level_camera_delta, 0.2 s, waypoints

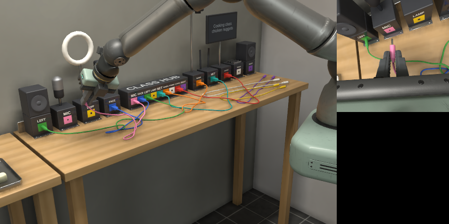R -270 379 1135, -54 75 38, 80 30 52, 9. Camera 497, -1 35 94, 100 3 0

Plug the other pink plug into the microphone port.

R451575527498485504491
